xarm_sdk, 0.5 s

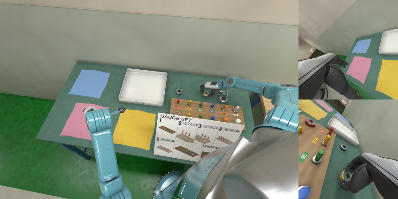R 320 -576 892, 0 0 -100, 100 7 0, 33, tips 16 25 124, 21 73 125, 4 74 125. L 559 83 1191, 0 0 -100, -100 0 0, 96, tips 15 12 123, 21 -106 124, 4 -106 125. Base. Camera 201 138 1834, 35 -38 -86, -75 -66 -2
right.set_servo_cartesian([320.2, -576.5, 892.3, -180.0, 0.0, 94.1])
right.set_gripper_position(291)
right.move_thumb(15.7, 25.2, 123.6)
right.move_index(20.9, 72.6, 124.9)
right.move_middle(3.7, 73.6, 124.8)
left.set_servo_cartesian([558.7, 83.2, 1191.1, 179.9, 0.0, -90.0])
left.set_gripper_position(850)
left.move_thumb(15.1, 12.0, 123.1)
left.move_index(21.2, -105.6, 124.2)
left.move_middle(4.1, -106.2, 125.3)
base.move(0.0, 0.0, 0.0)

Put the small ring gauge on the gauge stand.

right.set_servo_cartesian([323.7, -545.2, 949.9, -180.0, 0.1, 101.8])
right.set_gripper_position(161)
right.move_thumb(15.8, 36.8, 121.2)
right.move_index(20.3, 63.1, 122.9)
right.move_middle(4.0, 68.9, 123.7)
left.set_servo_cartesian([558.8, 83.3, 1191.1, 179.9, 0.0, -90.0])
